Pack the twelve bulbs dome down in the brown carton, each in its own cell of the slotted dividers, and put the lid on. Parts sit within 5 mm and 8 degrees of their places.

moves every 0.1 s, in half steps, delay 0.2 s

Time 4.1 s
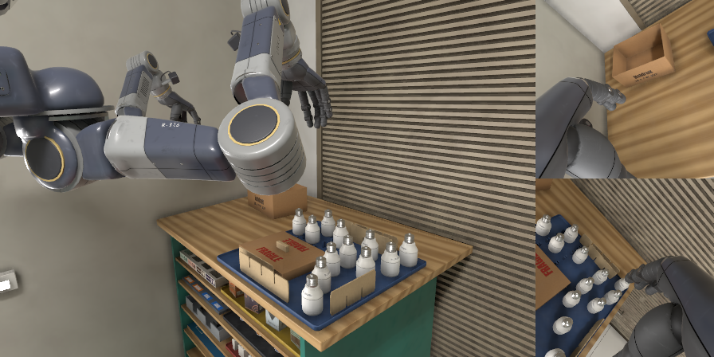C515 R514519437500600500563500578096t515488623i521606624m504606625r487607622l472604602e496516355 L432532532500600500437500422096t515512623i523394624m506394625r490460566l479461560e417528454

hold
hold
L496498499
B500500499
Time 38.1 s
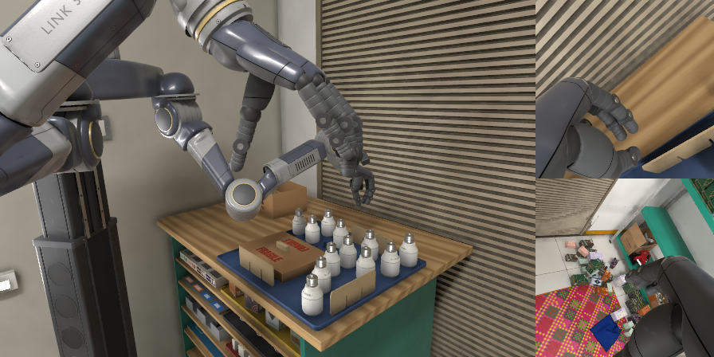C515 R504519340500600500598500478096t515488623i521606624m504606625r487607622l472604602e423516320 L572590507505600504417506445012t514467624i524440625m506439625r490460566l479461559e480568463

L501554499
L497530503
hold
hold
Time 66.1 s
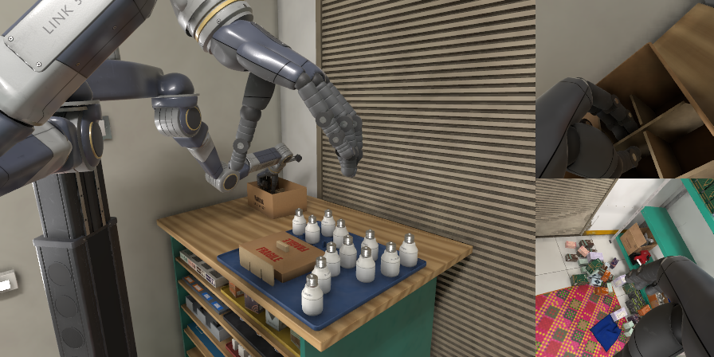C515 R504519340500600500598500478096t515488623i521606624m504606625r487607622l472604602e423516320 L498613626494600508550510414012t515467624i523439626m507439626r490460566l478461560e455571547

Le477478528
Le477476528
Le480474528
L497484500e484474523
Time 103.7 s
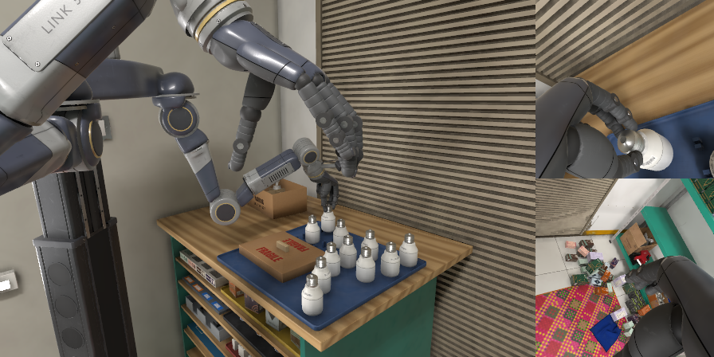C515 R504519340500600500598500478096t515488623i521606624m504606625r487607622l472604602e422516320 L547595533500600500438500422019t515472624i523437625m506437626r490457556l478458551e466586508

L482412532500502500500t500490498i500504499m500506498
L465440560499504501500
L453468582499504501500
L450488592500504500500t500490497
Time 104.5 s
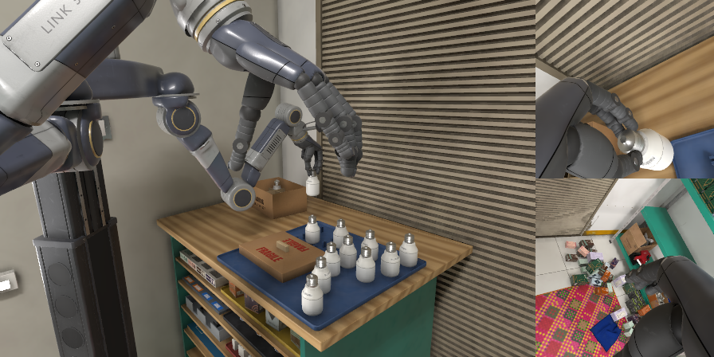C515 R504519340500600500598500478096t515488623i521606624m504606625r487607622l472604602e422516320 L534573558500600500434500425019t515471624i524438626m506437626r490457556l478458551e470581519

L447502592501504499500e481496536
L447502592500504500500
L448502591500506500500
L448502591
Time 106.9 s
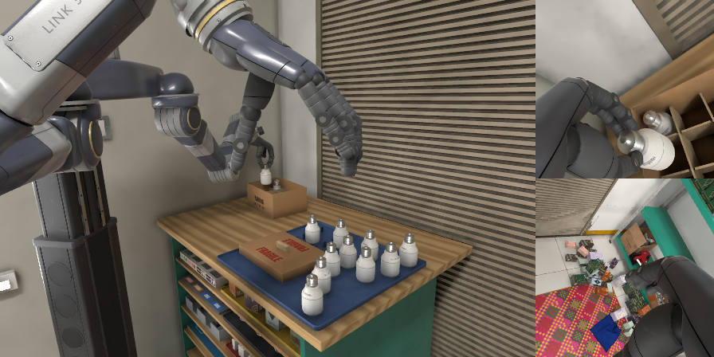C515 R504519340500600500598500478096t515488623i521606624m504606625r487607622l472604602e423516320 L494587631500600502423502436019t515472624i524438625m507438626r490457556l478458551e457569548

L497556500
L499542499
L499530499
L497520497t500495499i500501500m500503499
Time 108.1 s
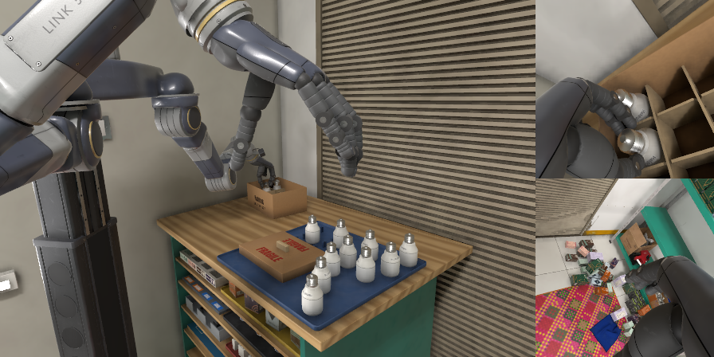C515 R504519340500600500598500478096t515488623i521606624m504606625r487607622l472604602e423516320 L494605632500600502423501436028t515476624i524433625m507433626r490457556l478458551e456573544

Lm500500499r500501503l501501505
Lr500500502
Lr500500502l500500503
Lr500500502
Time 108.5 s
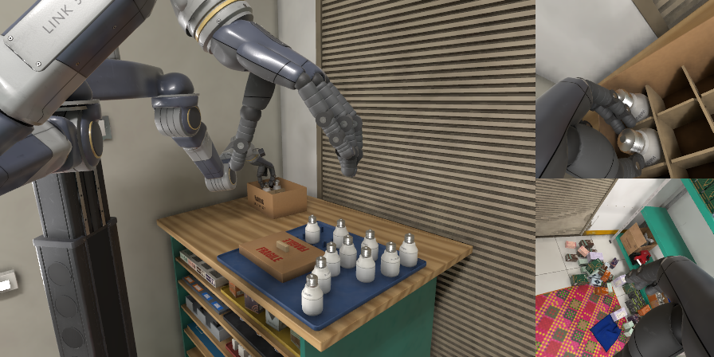C515 R504519340500600500598500478096t515488623i521606624m504606625r487607622l472604602e423516320 L494605632500600502423502436029t515475624i524432625m507431625r490459562l479461557e456573544

Lr500500502l500500502
Lr500500502
L499488499
L499464499r500501501
L501440493500502500500t500505500i500495500m500495500r500501501
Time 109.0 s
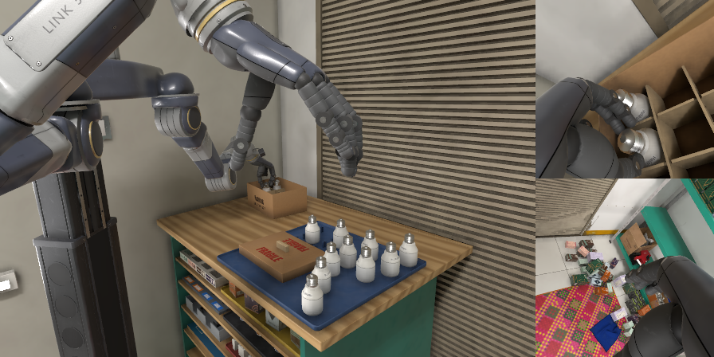C515 R504519340500600500598500478096t515488623i521606624m504606625r487607622l472604602e423516320 L494604631500600502423501436029t515475624i524431625m507431625r490459565l479461560e456573544

L508426470500506500500
L515432444501512501500
L525462418503518503500t500501500
L533488401502522504500
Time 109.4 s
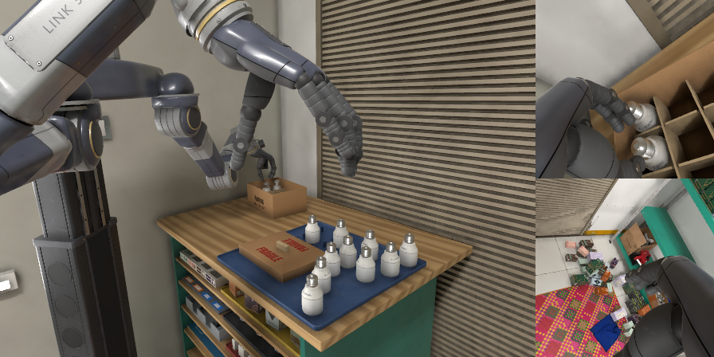C515 R504519340500600500598500478096t515488623i521606624m504606625r487607622l472604602e423516320 L496591627500600503421502438037t515479624i524427625m507427625r490460566l479461560e458573544

L537498393500524503500
L537500393501524501500e489534450
L533502395503524503500
L533502395503524503500
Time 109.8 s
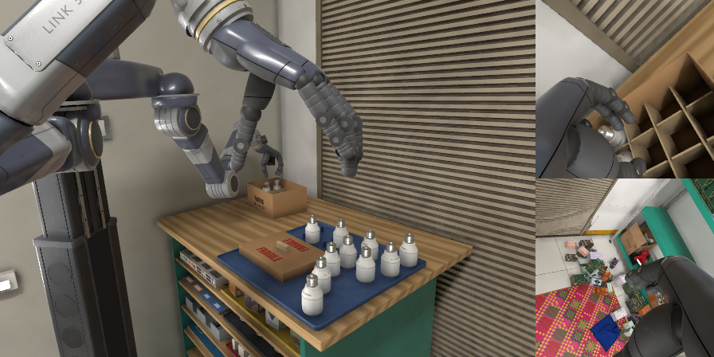C515 R504519340500600500598500478096t515488623i521606624m504606625r487607622l472604602e423516320 L503588606499600506412502452038t515480624i524427625m507426625r490460566l479461560e457580533

L534502393501524501500
L536502395501522501500
L536500395501522501500
L534500396501524501500
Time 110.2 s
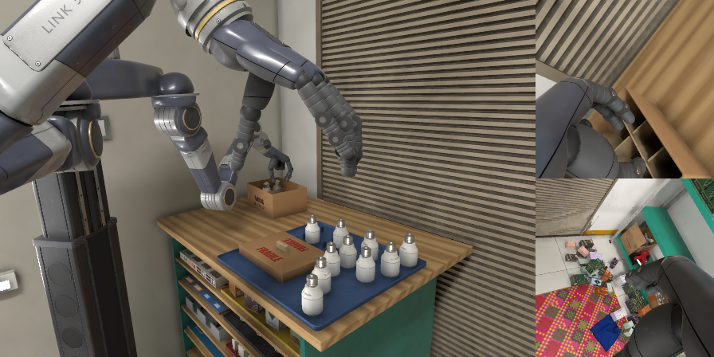C515 R504519340500600500598500478096t515488623i521606624m504606625r487607622l472604602e423516320 L511588583498600509405501468038t515480624i524427625m507426625r490460566l479461560e455586522

L534500396501524501500
L534500396503524503500
L533500398504522501500
L533500398503522500500
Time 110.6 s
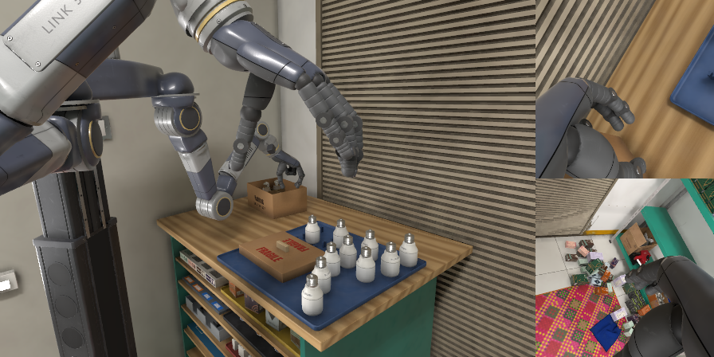C515 R504519340500600500598500478096t515488623i521606624m504606625r487607622l472604602e423516320 L519588560499599512401500485038t515480624i524427625m507426625r490460566l479461560e452589514

L534500396503522500500
L533502398503522500500
L532506399503524500500
L527516414503520500500
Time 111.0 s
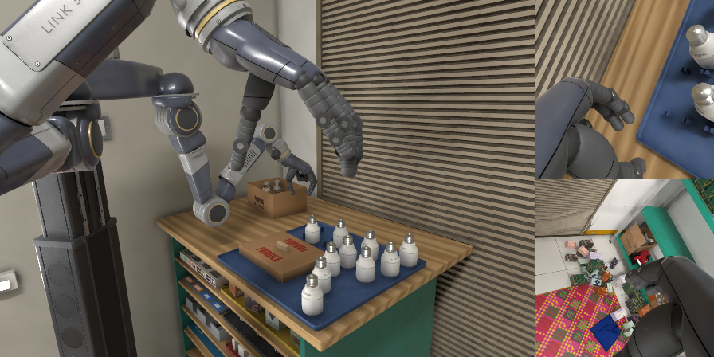C515 R504519340500600500598500478096t515488623i521606624m504606625r487607622l472604602e423516320 L527588537500599516400500502038t515480624i524427625m507426625r490460566l479461560e451590509

L517532445501512499500
L507538474500506500500
L501522493
L499506501
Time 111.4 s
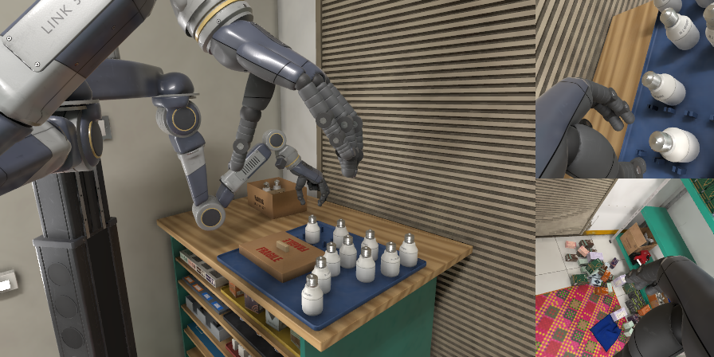C515 R504519340500600500598500478096t515488623i521606624m504606625r487607622l472604602e423516320 L532593521502598518401500514038t515480624i524427625m507426625r490460566l479461560e448591505

hold
hold
hold
hold
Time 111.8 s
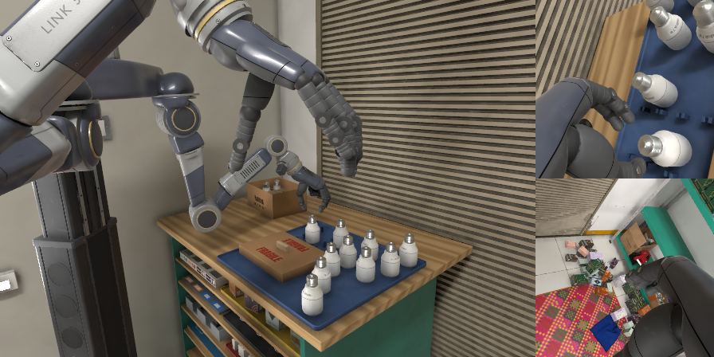C515 R504519340500600500598500478096t515488623i521606624m504606625r487607622l472604602e423516320 L532595521502598517401500515038t515480624i524427625m507426625r490460566l479461560e447591505

L497500503
L499500504
hold
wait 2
L497518500
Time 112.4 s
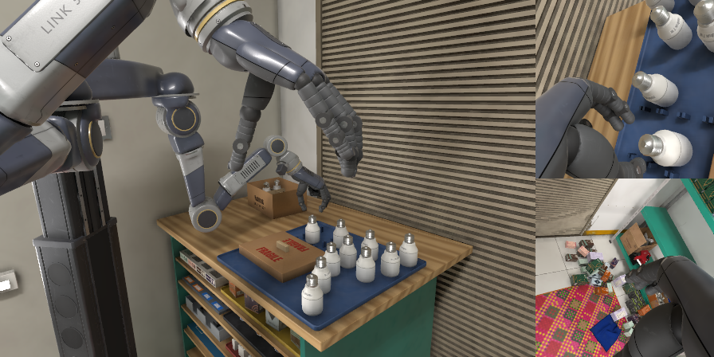C515 R504519340500600500598500478096t515488623i521606624m504606625r487607622l472604602e423516320 L532595521502598517401500515038t515480624i524427625m507426625r490460566l479461560e447591505

L496536502
L496542502
L496536502
L496522502
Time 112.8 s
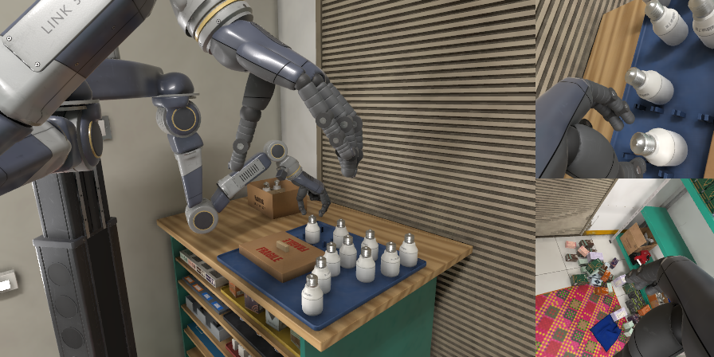C515 R504519340500600500598500478096t515488623i521606624m504606625r487607622l472604602e423516320 L532601521502598517401500515038t515480624i524427625m507426625r490460566l479461560e443592503

hold
L499500501
Lt500496500i500504500m500504500
Lt500488500i500512500m500512500
Lt500488500i500512500m500512500
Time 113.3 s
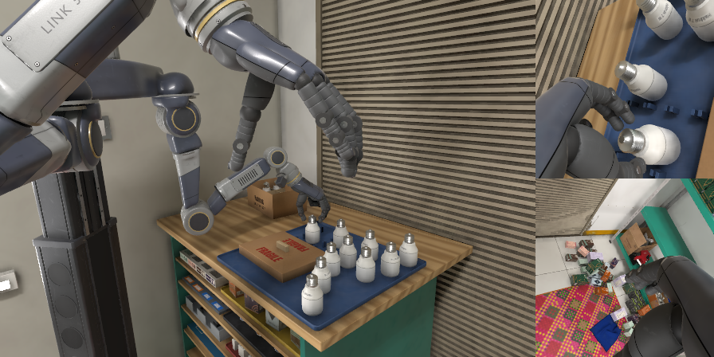C515 R504519340500600500598500478096t515488623i521606624m504606625r487607622l472604602e423516320 L532604521502598517401500515038t515480624i524427625m507426625r490460566l479461560e442592502

Lt500497500i499502500m500501500l500500499
Lt500494498i499501499m499501499r500500498l500500498
Lt501489497i499503498m499503498r500500497l501500497
Li499505498m500505498
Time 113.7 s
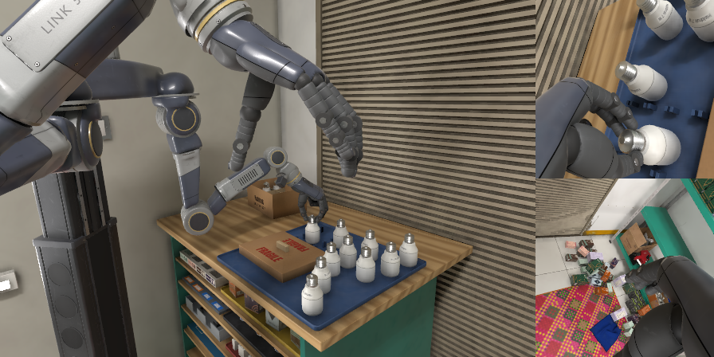C515 R504519340500600500598500478096t515488623i521606624m504606625r487607622l472604602e423516320 L532604521502598517401500515023t515472625i524435626m507434626r490460566l479461559e442592502

Li499506499m500506498r500500497l501499497
L499496501r500500497
L499474501r500500497l500500498
L499446501r500500497l500500498
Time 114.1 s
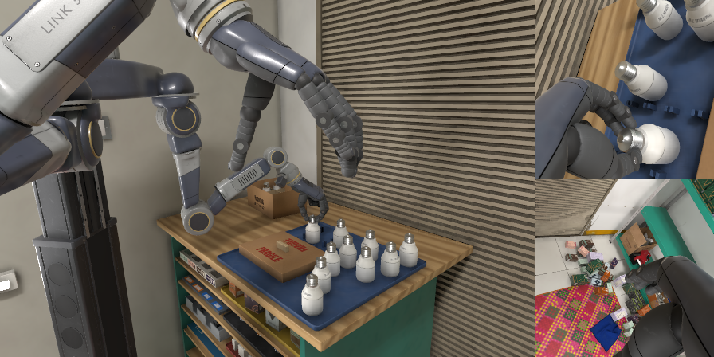C515 R504519340500600500598500478096t515488623i521606624m504606625r487607622l472604602e423516320 L532604521502598517401500515020t515470624i523435625m506435625r490460562l479460556e442592502

L499420501
L497402503r500499497l500499498
L492396515e571476550
L485404529500502500500e565472553
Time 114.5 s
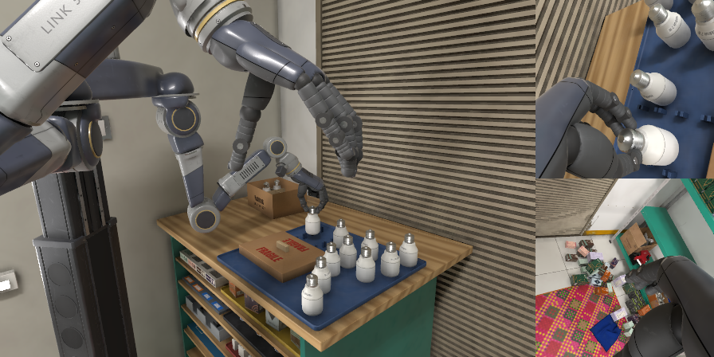C515 R504519340500600500598500478096t515488623i521606624m504606625r487607622l472604602e423516320 L532591521502598518401500515020t515470624i523435625m506435625r491460559l479460553e452590507

L471434560500504500500t500490497r499499499l500499498
L459466581499506501500
L453488595499506501500
L451498599500506500500r500498499
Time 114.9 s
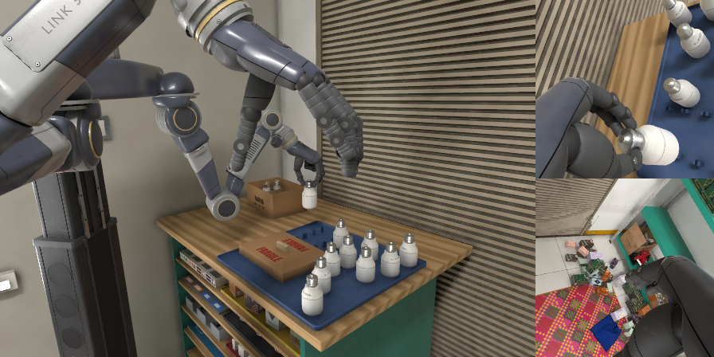C515 R504519340500600500598500478096t515488623i521606624m504606625r487607622l472604602e422516320 L527574530503598518401500517020t515470624i523435625m506435625r490459557l478458551e461586517

L451502599500506500500
L453502597500506500500
L453502595500504500500
L451502596500504500500
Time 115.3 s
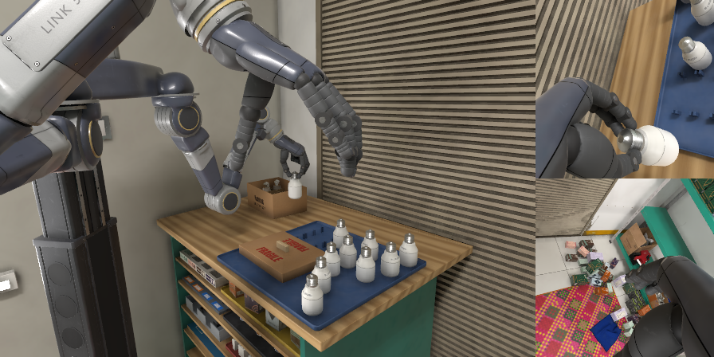C515 R504519340500600500598500478096t515488623i521606624m504606625r487607622l472604602e422516320 L517573551504598517402500521020t514470624i523436625m506435625r490457556l478458551e459584524

L451502596500506500500
L451502596501506501500
L451502596501504501500
L451502596500504500500
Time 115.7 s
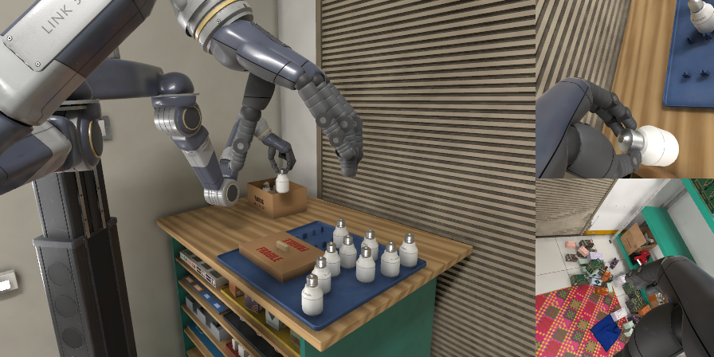C515 R504519340500600500598500478096t515488623i521606624m504606625r487607622l472604602e423516320 L507574572505599516403500526020t514470624i523436625m506435625r490457556l478458551e457580533

L451502596501506499500
L453502595501506499500
L453500595501504501500
L451500596501504501500
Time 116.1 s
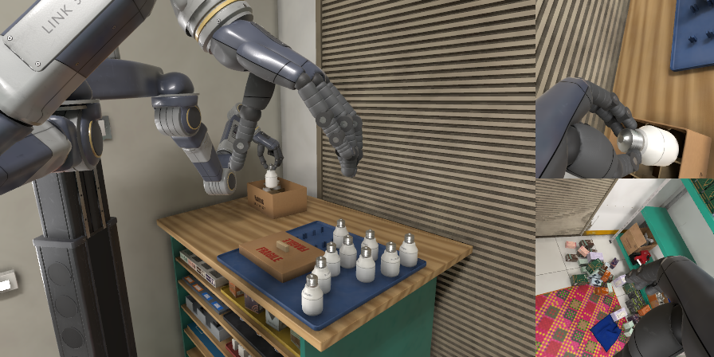C515 R504519340500600500598500478096t515488623i521606624m504606625r487607622l472604602e423516320 L497575594505599516405500530020t514470624i523436625m506435625r490457556l478458551e454573545

L453502595503506500500
L454502590501506499500
L460500574500504500500
L470498554501502501500
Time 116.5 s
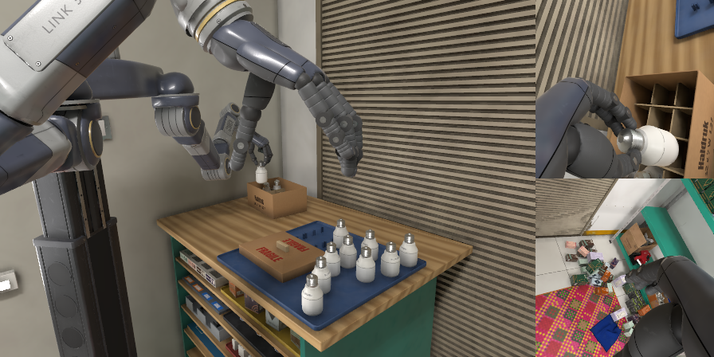C515 R504519340500600500598500478096t515488623i521606624m504606625r487607622l472604602e423516320 L487576615506599516406500534020t514470624i523436625m506435625r490457556l478458551e449561557

L486498528
hold
L499498499
hold
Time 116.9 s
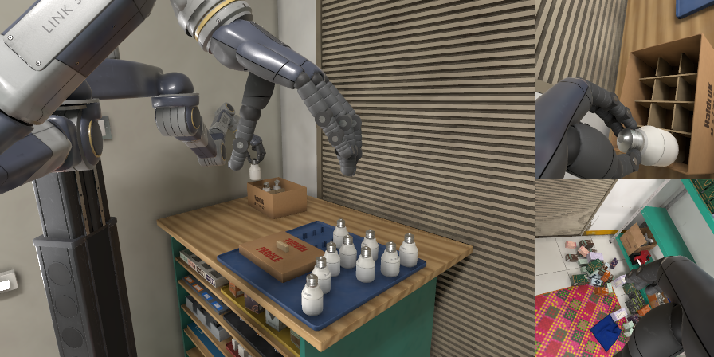C515 R504518340500600500598500478096t515488623i521606624m504606625r487607622l472604602e423516320 L482576625506599516406500535020t514470624i523436625m506435625r490457556l478458551e447555562

L496502499
L496522499496500499500
L496546499493500499500
L496564499496500499500
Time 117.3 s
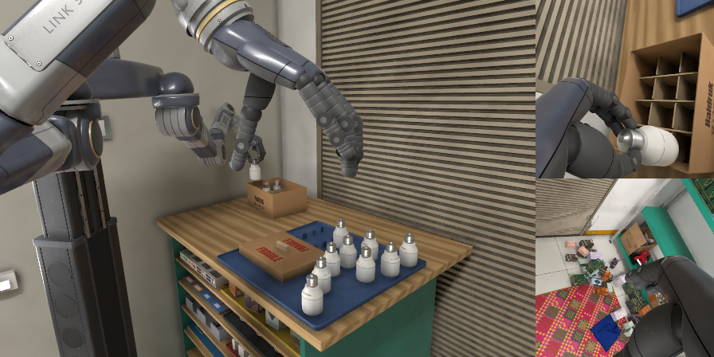C515 R504519340500600500598500478096t515488623i521606624m504606625r487607622l472604602e423516320 L482576625506599516406500535020t514470624i523436625m506435625r490457556l478458551e447555561

L499574499
L501574499502500504500
L506568497503500511500
L508552497505500515500
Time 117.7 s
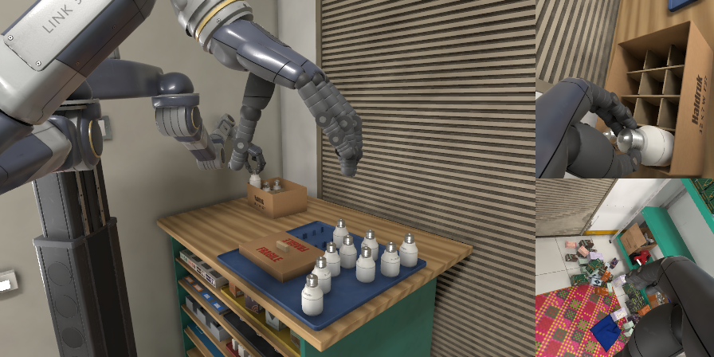C515 R504519340500600500598500478096t515488623i521606624m504606625r487607622l472604602e423516320 L482591625506599513406501535020t514470624i523436625m506435625r490457556l478458551e446560559

L508536497505500515500
L506526497505500510500
L500522497502500504500
L499512499t502491497
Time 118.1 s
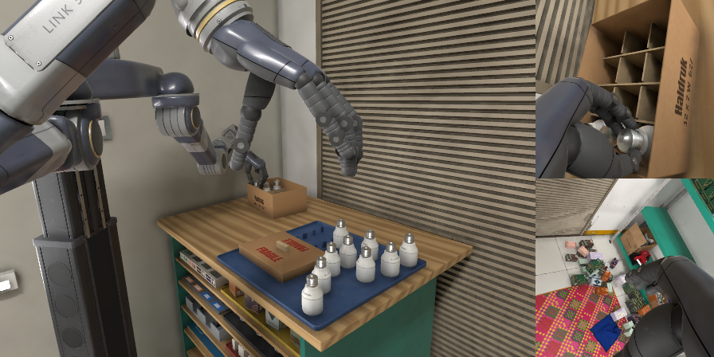C515 R504519340500600500598500478096t515488623i521606624m504606625r487607622l472604602e423516320 L483602624495599516407490535020t514470624i523436625m506435625r490457556l478458551e448562556

L497502500
hold
Lt501493499i500504499m500503499
L499500499t500497500i500501500m500501500
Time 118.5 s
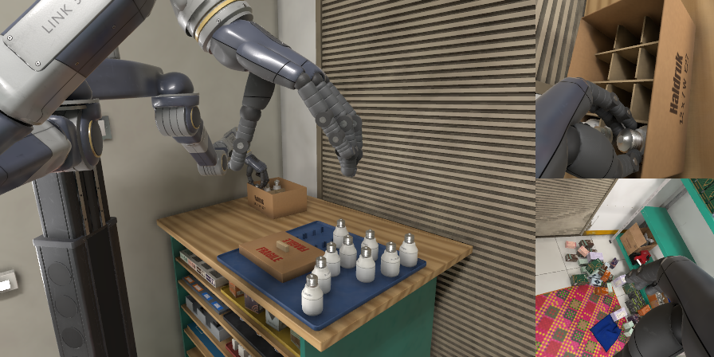C515 R504519340500600500598500478096t515488623i521606624m504606625r487607622l472604602e423516320 L484604624494598516407489535020t515471624i523436625m506435625r490457556l478458551e448562556

Lt500501500i500499500m500499500
L500500500t500502500i500497500m500497500
hold
hold
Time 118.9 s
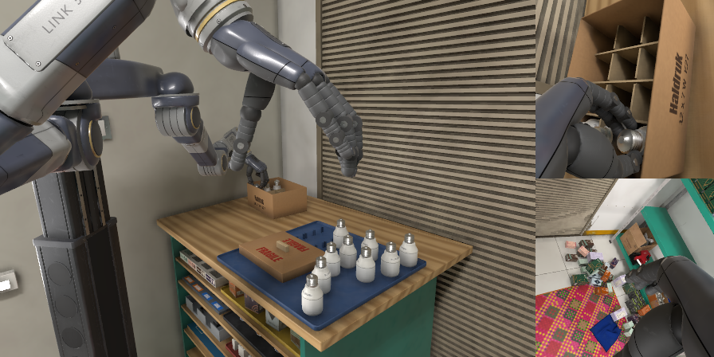C515 R504519340500600500598500478096t515488623i521606624m504606625r487607622l472604602e423516320 L484604624494598516407489535022t514472624i524435625m506435625r490457556l478458551e448563556

Li500498500r500501501l500500501
hold
Lr500501502l500501503
Lr500503503l500501503
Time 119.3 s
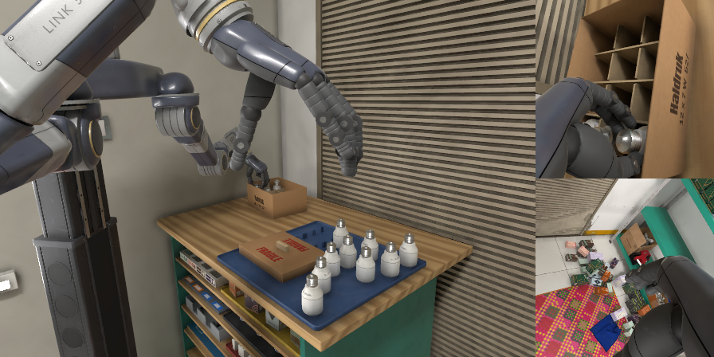C515 R504519340500600500598500478096t515488623i521606624m504606625r487607622l472604602e423516320 L484604624494599516407489535026t514473624i524432625m506433625r490458557l478458551e448562556

Lt500501500r500501506l501502505
L497500497r500501504l500500503
Lr500501503l501501504
L497498497r500500502l501501503
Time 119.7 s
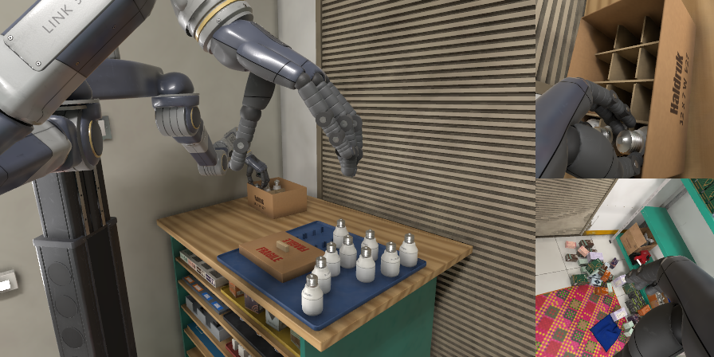C515 R504519340500600500598500478096t515488623i521606624m504606625r487607622l472604602e423516320 L484604624494598516407489535027t514474624i524432625m506432625r490460562l478460556e448563556

L499498499t501500500r500500502
Lr500500502
Lr500500502l500500501
L499484499
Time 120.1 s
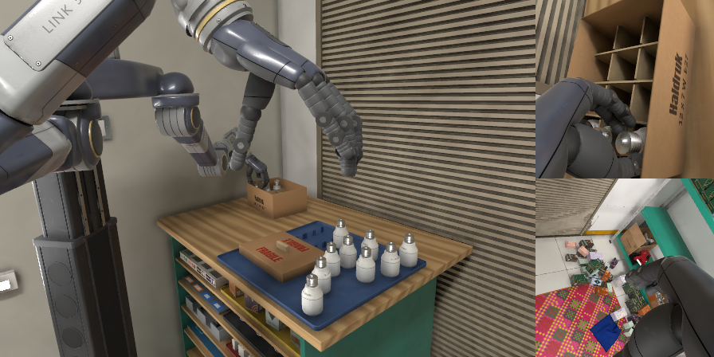C515 R504519340500600500598500478096t515488623i521606624m504606625r487607622l472604602e423516320 L484605624494599516407489535027t515474624i524432625m506432625r490460564l479461559e448563556

L499460499
L504438490499498499500t500506500i500495500m500494500
L513426474497494500500
L529438450494488500500
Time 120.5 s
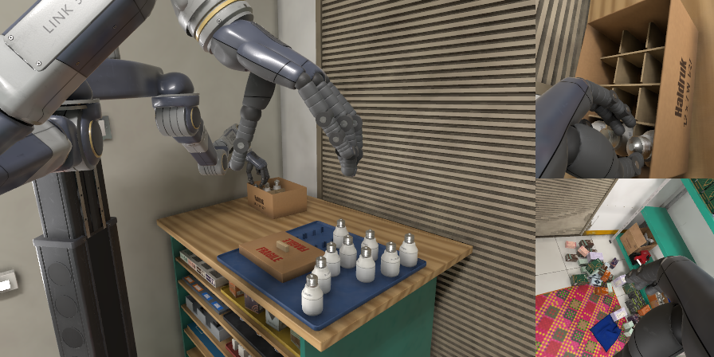C515 R504519340500600500598500478096t515488623i521606624m504606625r487607622l472604602e423516320 L484597623495599516407489534030t515475624i524430625m506431625r490460566l479461560e449562557

L543466428493484499500t500501500
L551490414493480499500e517552448
L553498411493478499500
L553500411491480498500
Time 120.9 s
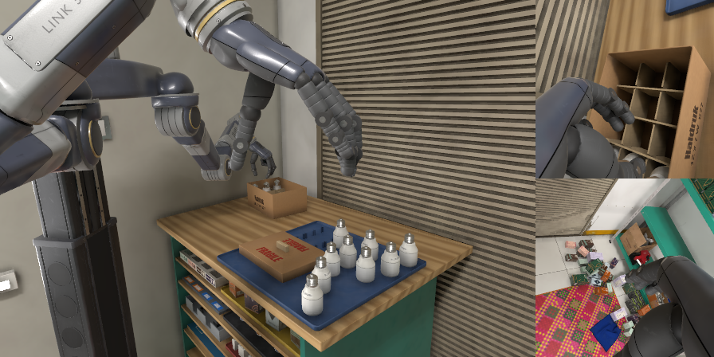C515 R504519340500600500598500478096t515488623i521606624m504606625r487607622l472604602e423516320 L493588609493599512403491524038t515480624i524427625m506427625r490460566l479461560e453569549

L552500412491480498500
L551500414491480498500
L551500414491480498500
L552500412491478498500
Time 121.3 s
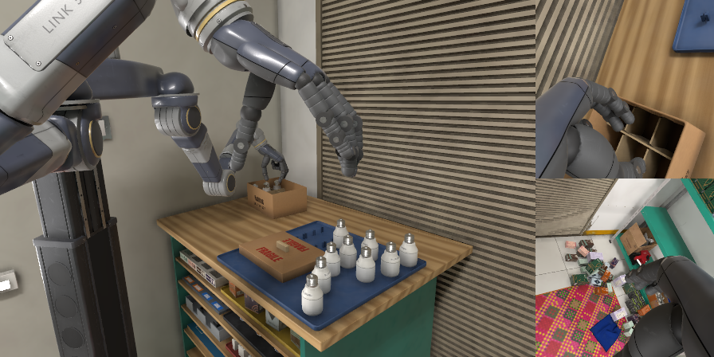C515 R504519340500600500598500478096t515488623i521606624m504606625r487607622l472604602e423516320 L505588589493600505401493509038t515480624i524427625m506427625r490460566l479461560e456578536

L552498412491478498500
L552498412493480499500
L552500412493480496500
L554500414493480496500
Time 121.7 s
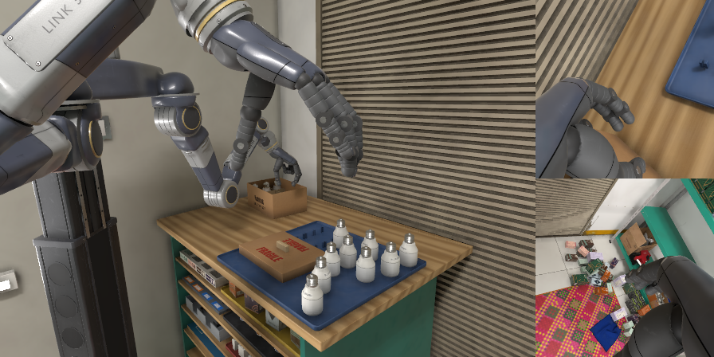C515 R504519340500600500598500478096t515488623i521606624m504606625r487607622l472604602e423516320 L517588569494600498400494493038t515480624i524427625m506427625r490460566l479461560e458584525

L552500412493480496500
L551500414493478496500
L551500414493478496500
L552500412494480495500
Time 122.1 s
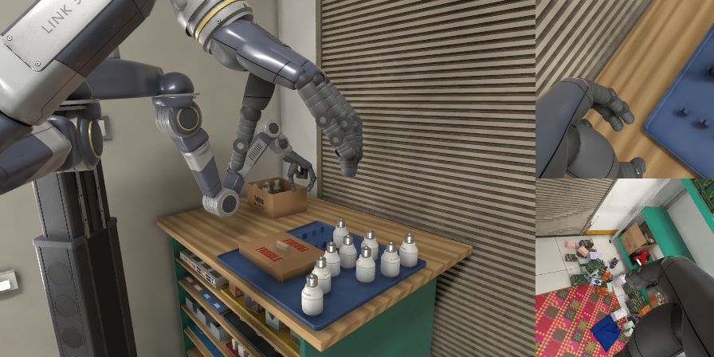C515 R504519340500600500598500478096t515488623i521606624m504606625r487607622l472604602e423516320 L529588550498600493403496477038t515479624i524427625m506427625r490460566l479461560e458587516

L552498412494480495500
L551498414494478495500
L552500412494480495500
L551504414494480495500
